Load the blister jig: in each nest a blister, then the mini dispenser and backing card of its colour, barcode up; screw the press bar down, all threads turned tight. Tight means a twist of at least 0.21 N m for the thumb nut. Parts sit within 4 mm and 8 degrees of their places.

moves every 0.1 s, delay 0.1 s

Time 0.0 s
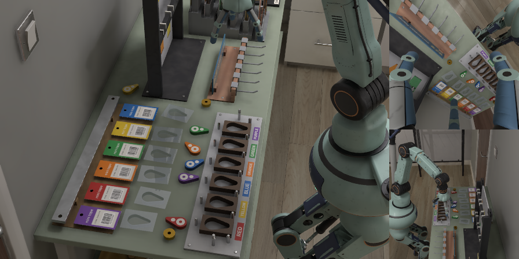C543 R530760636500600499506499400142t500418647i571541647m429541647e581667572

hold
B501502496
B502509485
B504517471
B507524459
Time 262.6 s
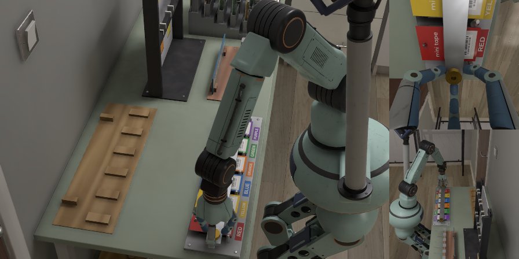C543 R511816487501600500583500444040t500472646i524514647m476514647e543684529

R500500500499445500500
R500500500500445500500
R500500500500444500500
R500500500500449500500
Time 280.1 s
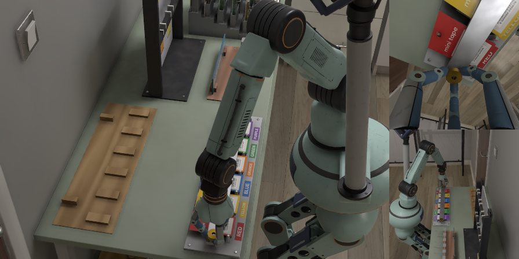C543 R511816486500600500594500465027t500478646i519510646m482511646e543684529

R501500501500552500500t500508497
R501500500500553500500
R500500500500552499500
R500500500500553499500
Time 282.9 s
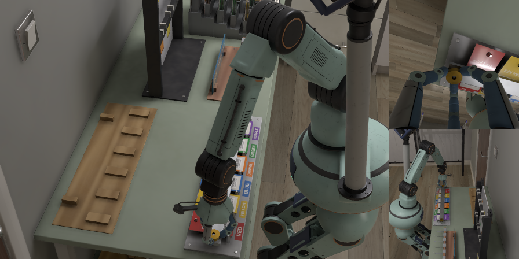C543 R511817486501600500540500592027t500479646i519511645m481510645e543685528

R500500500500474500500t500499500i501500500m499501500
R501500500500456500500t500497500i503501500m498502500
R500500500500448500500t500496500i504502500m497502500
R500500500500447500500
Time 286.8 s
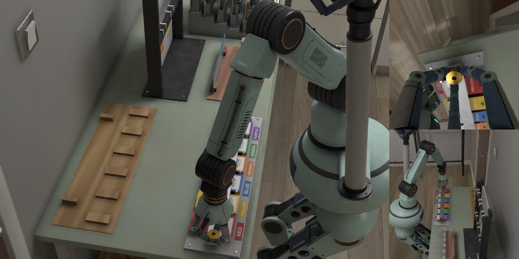C543 R510817486500600500451500587027t500479646i519510646m482512646e543685528

R501499500500555500500
R501499500500551500500
R501500500500532500500i488495495m508493496
hold
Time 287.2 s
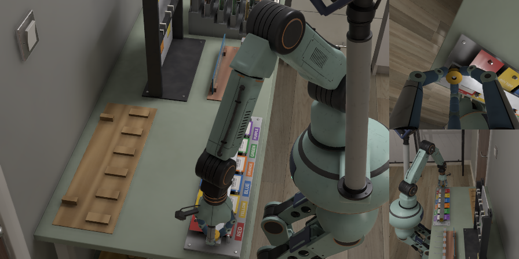C543 R510817487500600500528500596027t500479646i519510647m482511646e543685528

hold
hold
R501499500500497500500t500504498i494498497m504497498
R501499500500491500500t500500501i500499500m501500500
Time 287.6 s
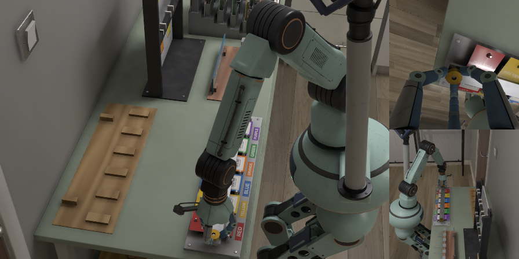C543 R510817487500600500538500592027t500479646i519510646m481511646e543685528

R501500500500474500500t500498500i502501500m498501500
R501500500500458499500t500496500i503502500m497502500
R500500500500450499500t500496499i503502500m496503500
R499500500500449500500m498502500
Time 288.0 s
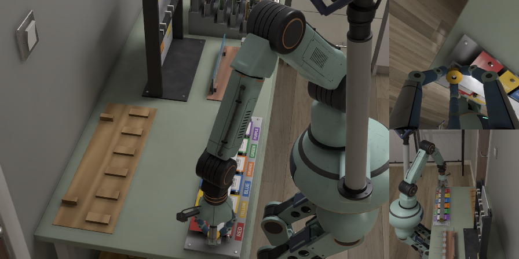C543 R511817487501600500503500600032t500476647i521512647m480512646e543685528

R500500500500449500500i503501500m499501500
R501500500500449500500i502501500m499500500
R500500500500449500500
R500499500500449500500t500499501
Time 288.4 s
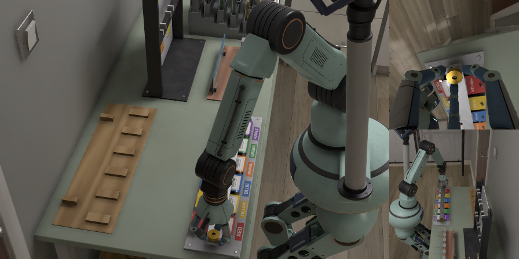C543 R511817487501600501427500568038t500473646i524513647m477513646e543685528

R500499500500449500500
R500500500500449500500m499501500
R500500500500448500500
R500500500500449500500
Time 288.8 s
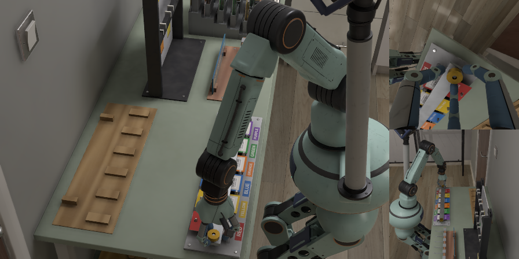C543 R511817487500600501400500508040t500472647i525513647m476513646e543684528

R500500500500449500500
R500500500500449499500
R500500500500449499500
R499500500500453500500
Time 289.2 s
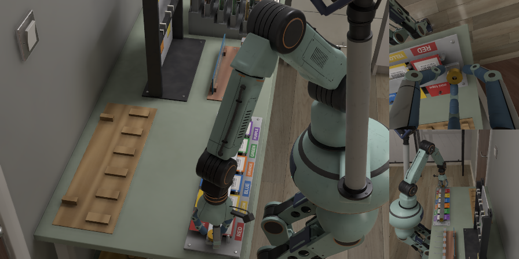C543 R511816487501600500423501437040t500472647i525513647m476514646e543684528

R500500500500470500500
R500500500500490500500
hold
hold
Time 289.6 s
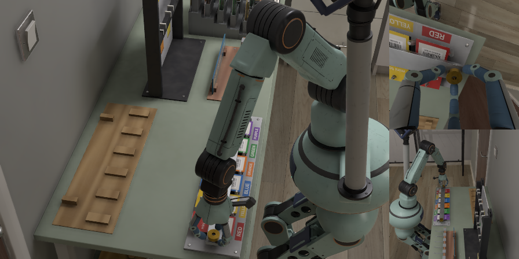C543 R511816487501600500458501409040t500472647i525513647m476514646e543684528

R500500500500500500500t500506500i495498500m504497501
Rm509495501
Rt500506500i495498500m506496500
Rt500506500i495497500m506497500
Rt500502499i497498499m503498498
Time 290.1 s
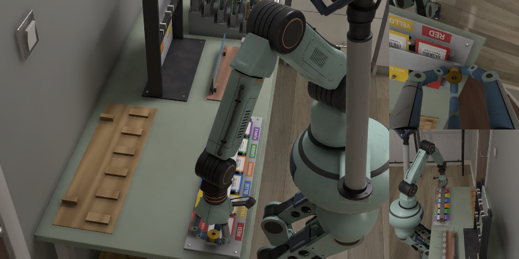C543 R511816487501600500458501409030t500478648i520511647m480512648e543684528

Rt500510495i487493494m515491493
Rt500518491i479488487m524486486
Rt500518491i478488487m524486485
R501500500500502500500t500518491i478488487m524486485
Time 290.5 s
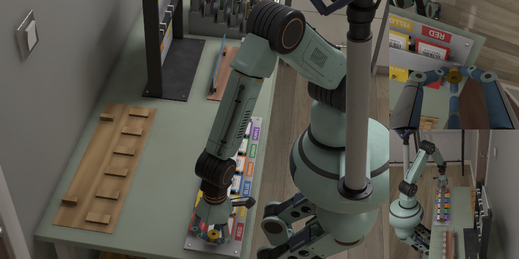C543 R511817487501600500458501409026t500479646i518510646m482511647e543685528

R501500500500514500500
R500499500500526500500t500519491i477487486m525485484
R500499500500532500500t500521489i475485483m528483481
R500500500500531500500t500517492i479487488m524486486
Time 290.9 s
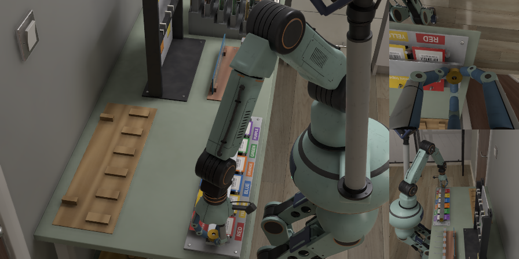C543 R511817487501600500432501427026t500480646i518511646m482511647e543685528

R500499500500520500500
hold
Ri478488487
hold
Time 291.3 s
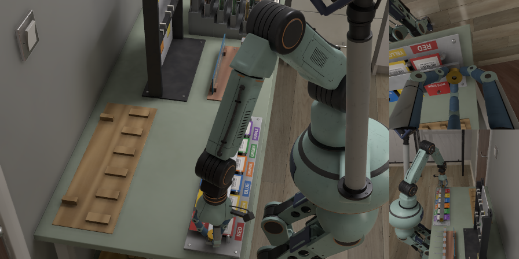C543 R511817487501600500420501440026t500479646i518510646m482511647e543685528

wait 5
R501499500500518500500
R501499500500535500500
R500499500500541500500
R500499500500539500500t500520490i475486485m526484483
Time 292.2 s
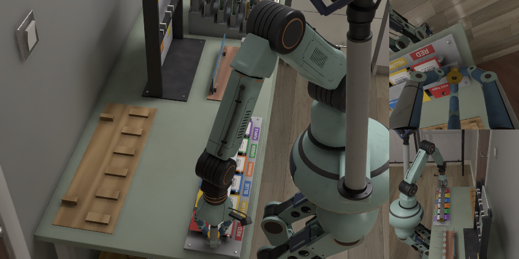C543 R511817487500600500408501462026t500480646i518511646m482511647e543685528

R500499500500525500500t500522488i473485482m529482480
R500499500500510500500t500524486i470483479m532481477
Rt500522488i473485482m529483480
Rt500517492i478488488m524486486
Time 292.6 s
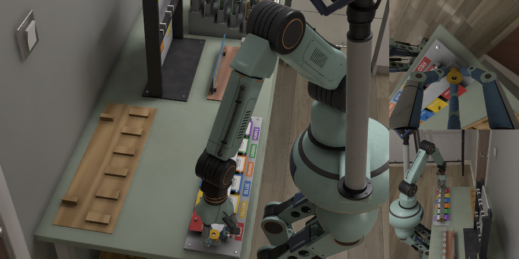C543 R511817487501600501400501499026t500480646i518511646m482510647e543685528

R500499500500502500500i478488487
R500499500500517500500
R500499500500533500500
R500499500500541500500
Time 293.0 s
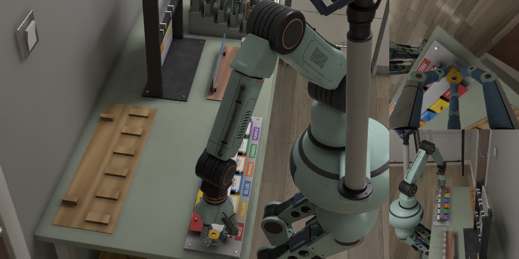C543 R511817486500600501401500517026t500480646i518511646m482511647e543685528

R500499500500539500500t500520490i476486485m527484483
R500499500500524500500t500522489i473485482m529483480
R501499500499509500500t500524487i470483479m532481477
Rt500522489i473485482m529483480
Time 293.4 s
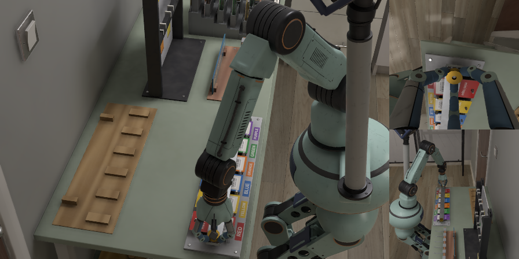C543 R511817486501600501418500557026t500480646i518511646m482510647e543685528

R500499500500500500500t500517492i478488487m524486485
hold
hold
R500499500500517500500
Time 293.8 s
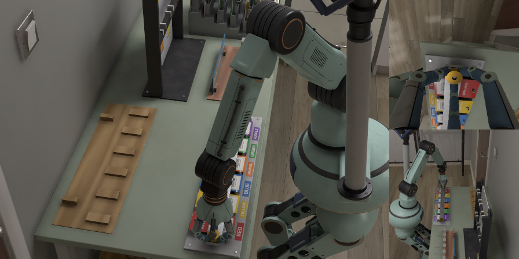C543 R511817486501600500419500558026t500480646i518511646m482511647e543685528

R500499500500535500500
R501499500500541500500
R501499500500539500500t500520490i476486485m527484483
R500499500500524500500t500522489i473484482m529483480
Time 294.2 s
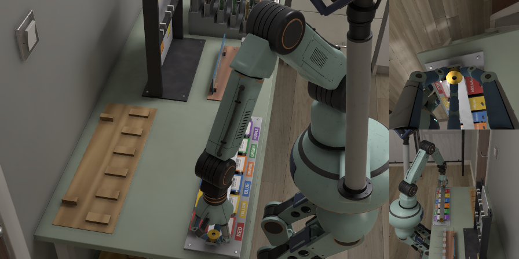C543 R511817486501600500455500589026t500480646i518511646m482511647e543685528

R500499500500509500500t500524487i470483479m532481477
Rt500522489i473485482m529483480
Rt500517492i478488487m524486486
R501499500500502500500
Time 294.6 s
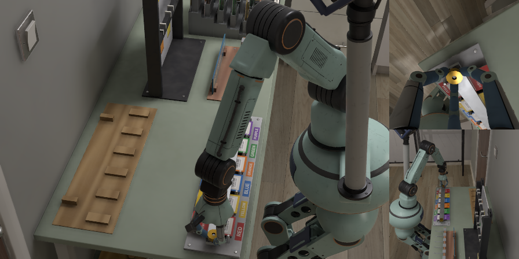C543 R511817486501600500468500595026t500480646i518511646m482511647e543685528

R501499500500516500500
R501499500500530500500
R500499500500538500500t500519490i475486484m526484483
R500499500500536500500t500522489i472484482m529482480
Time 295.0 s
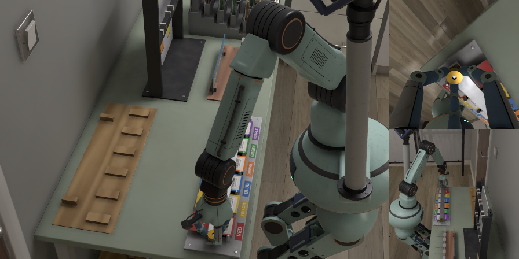C543 R511817486501600500490500600026t500480646i518511646m482511647e543685528

R501499500500522500500t500524487i470483479m531481477
R501499500500508500500t500522489i472485482m529483480
Rt500518491i476487486m524485485
Rt500521489i473486483m527484482
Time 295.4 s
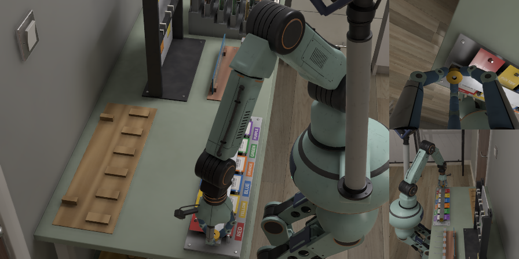C543 R511817486501600500525500597025t500480646i518510646m482511647e543685528

Rt500517492i478488488m522486487
R501499500500497500500t500506498i492496497m508495497
R501499500500491500500t500499500i501500500m499500500
R501499500500475500500t500497500i503501500m498502500
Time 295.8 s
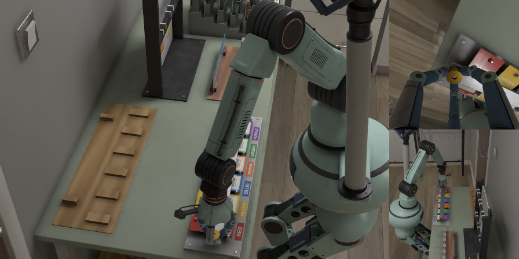C543 R511817486501600500520500598028t500478647i520511647m481511647e543685528

R500500500500458500500t500495499i504502499m496503499
R500500500500450500500t500494499i505502499m494504499
R500500500500449500500t500496500i504502500m496502500
R500500501500449500500i501501500
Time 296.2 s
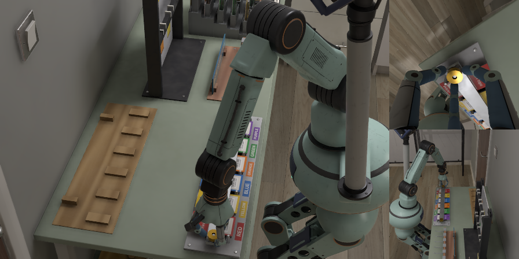C543 R511817486501600500453500589040t500472646i525514646m476514646e543685528

R500500501500449500500
R500500500500449500500
R500500499500450500500
R500500500500449500500
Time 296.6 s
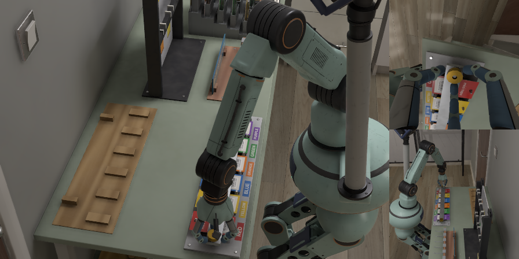C543 R511817487500600501409500541040t500472646i524514646m476514647e543684528

R500500500500449500500
R500500500500450500500
R500500500500449500500
R500500500500449500500
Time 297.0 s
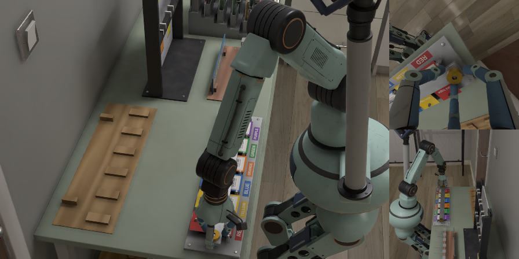C543 R511817486500600500406500467040t500472646i524514646m476514647e543684528

R500500500500449500500
R500500500500449500500
R499500500500452500500
R499500500500470500500
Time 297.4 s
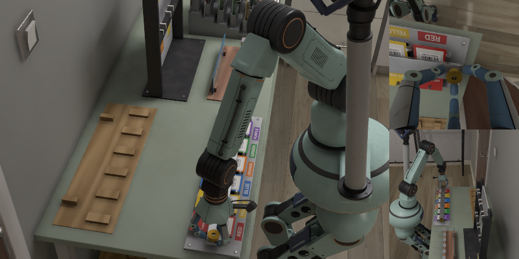C543 R511817487500600500461500408040t500472646i524514646m476514647e543684528

R500500500
hold
hold
hold
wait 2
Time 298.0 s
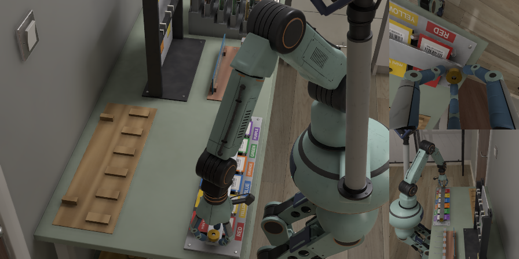C543 R511816487500600500470500405040t500472646i524514646m476514647e543684528

R500501500
hold
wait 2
Rt500510501i491495501m505497500
hold
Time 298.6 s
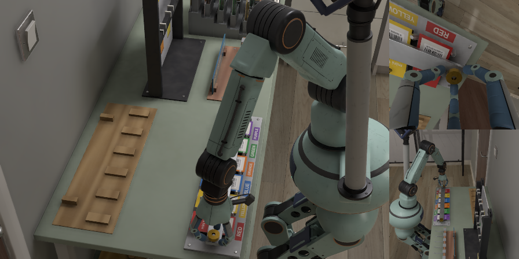C543 R511817487500600500470500405037t500474647i523513647m477514647e543685528

Rt500505500i496498500m505497500
Rt500500499
Rt500512495i487492493m512493494
Rt500521490i476486486m522487487
Rt500521490i476486486m523487487
Rm522487487
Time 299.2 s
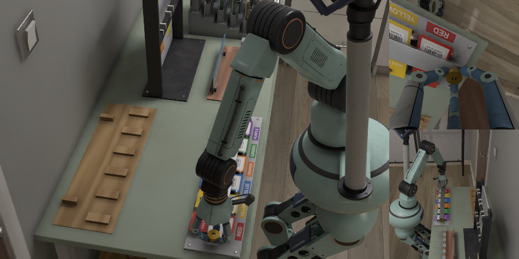C543 R511817487500600500470500405027t500480647i518510646m480512647e543685528

R499499500500509500500
R499499500500526500500
R500500499500538500500i476489487
R500500500500541500500t500522489i473488484m524485485
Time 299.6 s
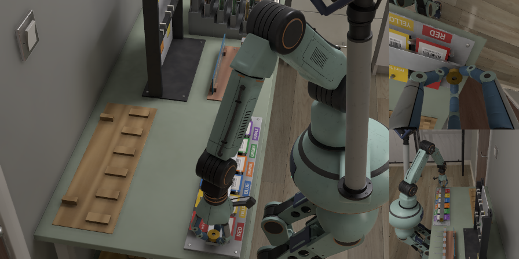C543 R511817487500600500454500411026t500480647i519509646m481512646e543685528

R499499500500532500500t500524487i471486481m527483482
R499499500500516500500t500526485i468484478m530482479
R499500500500504500500t500526486m530482479
hold
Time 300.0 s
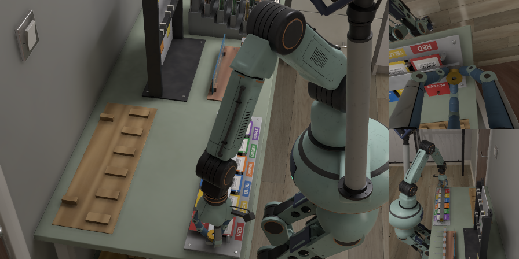C543 R511817486500600500420501440026t500480646i518509646m481511646e543685528

R499499500i468485478
R499499500500509500500
R499499500500526500500
R499499500500537500500
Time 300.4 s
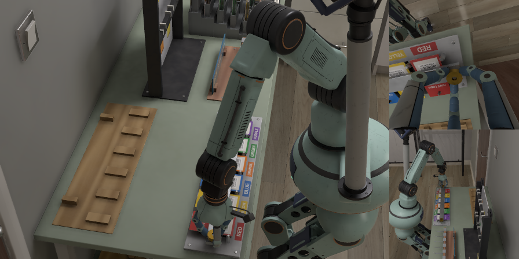C543 R511817486501600500414501449025t500481646i518509646m481511646e543685528

R499499500500541500500
R499499500500532500500i467486478
R499499501500516500500
hold
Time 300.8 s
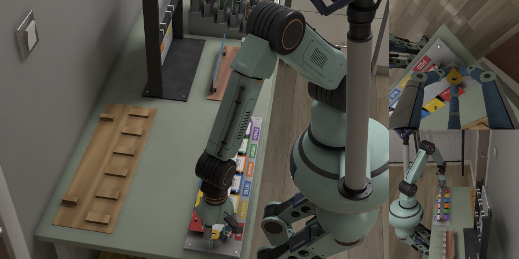C543 R511817486501600500400501495025t500481646i518509646m481512646e543685528

hold
R500499501500518500500
R500500501500535500500
R499500501500541500500
